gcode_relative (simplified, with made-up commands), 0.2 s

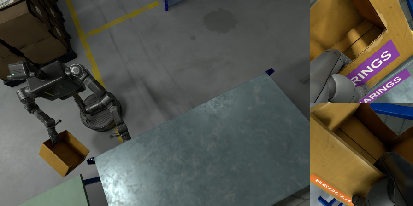R 344 -347 705, 18 -78 -59, 87 41 -27, 0, tips 13 27 123, 20 42 122, 5 41 121, -12 47 121, -28 87 110. L 753 316 824, 21 -6 -98, -97 9 -22, 0, tips 15 -41 123, 18 -55 124, 4 -54 124, -11 -53 119, -28 -76 109. Base. Camera 972 597 2123, -35 5 -94, 43 90 -12

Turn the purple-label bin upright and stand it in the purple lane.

T1 G91 G1 X7.4 Y10.6 Z7.4 A12.1 B-4.2 C-2.5 S0.0
T2 G91 G1 X10.4 Y-0.9 Z-0.2 A-0.1 B0.1 C-0.1 S0.0
